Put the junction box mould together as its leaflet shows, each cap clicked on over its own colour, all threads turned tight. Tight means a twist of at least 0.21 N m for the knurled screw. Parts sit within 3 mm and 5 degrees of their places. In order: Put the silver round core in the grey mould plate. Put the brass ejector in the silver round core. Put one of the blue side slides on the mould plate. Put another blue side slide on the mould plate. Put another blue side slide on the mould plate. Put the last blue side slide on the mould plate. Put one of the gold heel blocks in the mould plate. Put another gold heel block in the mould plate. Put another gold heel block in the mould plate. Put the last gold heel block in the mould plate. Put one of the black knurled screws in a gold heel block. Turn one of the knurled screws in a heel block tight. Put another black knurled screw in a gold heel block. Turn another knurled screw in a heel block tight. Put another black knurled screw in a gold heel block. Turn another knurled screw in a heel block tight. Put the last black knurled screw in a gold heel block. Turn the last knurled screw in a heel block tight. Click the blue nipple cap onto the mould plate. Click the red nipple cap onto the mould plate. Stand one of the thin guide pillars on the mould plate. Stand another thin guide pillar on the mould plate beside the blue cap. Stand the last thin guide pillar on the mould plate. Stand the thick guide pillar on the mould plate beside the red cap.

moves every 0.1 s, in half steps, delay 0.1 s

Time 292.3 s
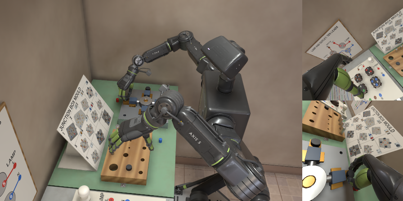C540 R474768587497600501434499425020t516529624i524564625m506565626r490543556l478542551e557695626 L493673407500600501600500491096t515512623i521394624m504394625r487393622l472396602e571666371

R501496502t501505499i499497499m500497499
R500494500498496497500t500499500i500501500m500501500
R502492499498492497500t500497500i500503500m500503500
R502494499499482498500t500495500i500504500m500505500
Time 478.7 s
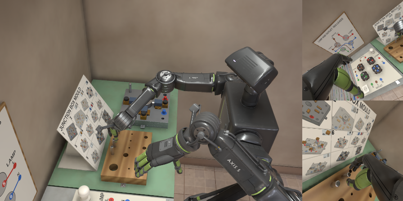C540 R464764501500600501458499591030t515524625i524569625m507569625r490540566l478539560e525702535 L514673386500600501600500492096t515512623i521394624m504394625r487393622l472396602e592666350

R503530501
R503528501
R502516503
hold
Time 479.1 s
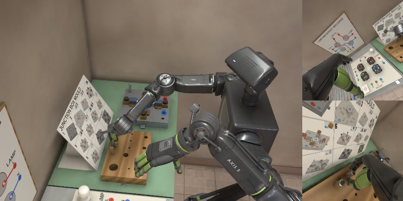C540 R464770501500600500458500591030t515524625i524569625m507569625r490540566l478539560e525705534 L514673386500600501600500492096t515512623i521394624m504394625r487393622l472396602e592666350

hold
hold
Rt500506500i500495500m500495500
hold
Rt500506500i500495500m500495500
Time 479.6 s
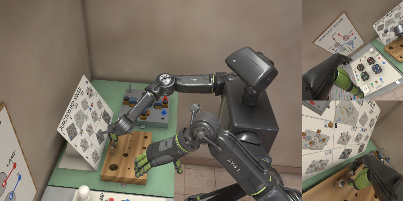C540 R464770501500600501458499591022t515528625i524565625m507565625r490540566l478539560e525705534 L514673386500600501600500492096t515512623i521394624m504394625r487393622l472396602e592666350

Rt500505500i500495500m500495500
R503498501t500505500i500495500m500495500
Rt500505500i500495500m500495500
Rt500506500i500495500m500495500
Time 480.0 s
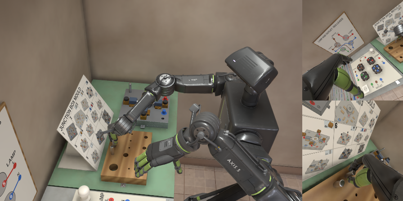C540 R464770501500600501458499591012t515533625i524560625m507560625r490540566l478539560e525705534 L514673386500600501600500492096t515512623i521394624m504394625r487393622l472396602e592666350

Rt500500499m500499500
Rt501507498i499498499m500498499
Rt502513495i498496498m499495497r500500497l501500498
Rt502517494i498495497m499494496
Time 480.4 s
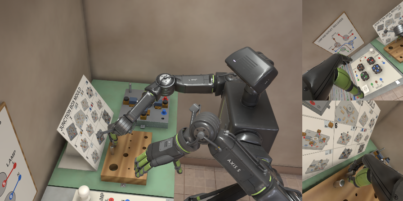C540 R464770501500600501458499591009t515534625i524558626m507559626r490540566l478539559e525705534 L514673386500600501600500492096t515512623i521394624m504394625r487393622l472396602e592666350

Rt502515495i499494498r500500497l501501497
Ri499493497m500493497r500500497
Rt501514496l501500498
R502494503r500500497l500500498
R502480503
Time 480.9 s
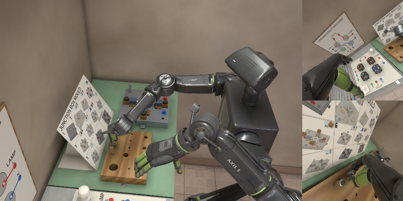C540 R464770501500600501458499591007t515536624i524558625m506558625r490540561l479539556e525705534 L514673386500600501600500492096t515512623i521394624m504394625r487393622l472396602e592666350

R502464503i498493498r500501497l500500498
R502456503
R503454501r500501498l500501498
R503452501
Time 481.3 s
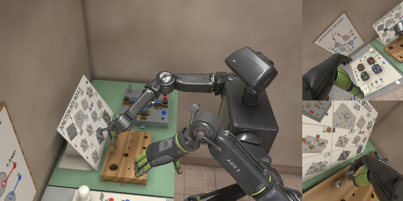C540 R464763501500600501458499591007t515536624i524559625m506558625r490541558l479540553e525701535 L514673386500600501600500492096t515512623i521394624m504394625r487393622l472396602e592666350

R507452505500502500500
R529454523500504500500t500514495r500501499l500501499
R553460546500508500500
R576474570500512500500e518456586
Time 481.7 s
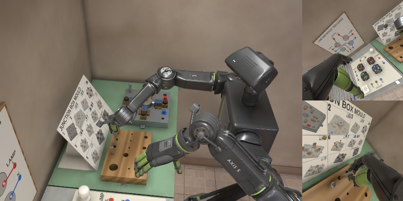C540 R468754504500600501460499592007t515536624i524559625m506558625r490542557l478541552e526695543 L514673385500600501600500492096t515512623i521394624m504394625r487393622l472396602e592666350

R592488582500514500500r500501499e529432589
R599494587499514498500e538418580
R600498588499516498500e543436577
R600498588499518498500
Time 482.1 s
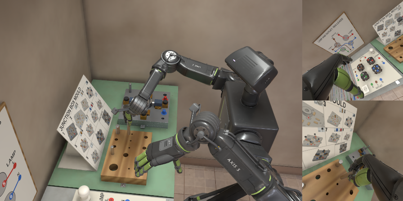C540 R487751521499600500469500595007t515536624i524559625m506558625r490543556l478541551e534680561 L514673386500600501600500492096t515512623i521394624m504394625r487393622l472396602e592666350

R599500587501516497500
R599502587501516497500
R599504587499516498500
R594504582499514498500
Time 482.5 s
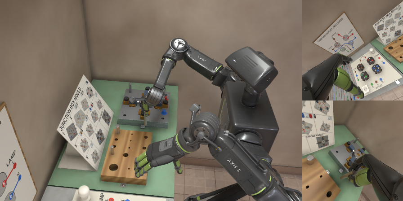C540 R507752539499600500480500598007t515536624i524559625m506558625r490543556l478541551e546679580 L514673386500600501600500492096t515512623i521394624m504394625r487393622l472396602e592666350

R585504574501512497500
R566504557501510497500
R548506540500508500500
R530510525500506500500
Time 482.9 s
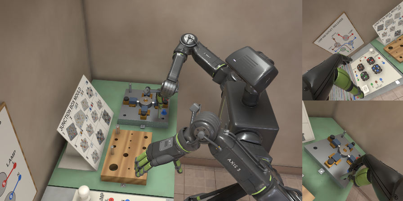C540 R523753553499600499488501599007t515536624i524559625m506558625r490543556l478541551e558682593 L514673386500600501600500492096t515512623i521394624m504394625r487393622l472396602e592666350

R518512515
R508510507
R504506503
R501502502502500499500
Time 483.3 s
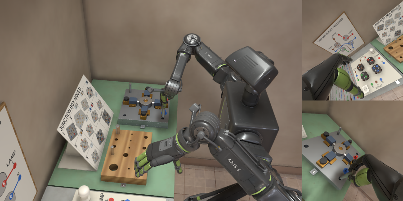C540 R527755555499600499490500600007t515536624i524559625m506558625r490543556l478541551e560683594 L514673386500600501600500492096t515512623i521394624m504394625r487393622l472396602e592666350

hold
hold
R503498501
Rt500513495
hold
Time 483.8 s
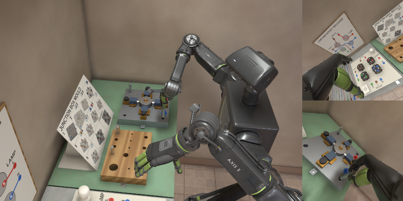C540 R527756555500600500490500600007t515536624i524559625m506558625r490543556l478541551e559683594 L514673386500600501600500492096t515512623i521394624m504394625r487393622l472396602e592666350

hold
hold
hold
R502498499
hold
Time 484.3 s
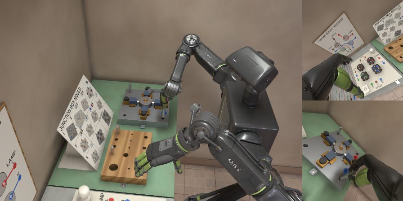C540 R527756555500600500490500600007t514536624i523558625m506558625r490543556l478541551e559683594 L514673386500600501600500492096t515512623i521394624m504394625r487393622l472396602e592666350

hold
hold
R501502497503500501500
R502508495505500502500
R503508494506500503500
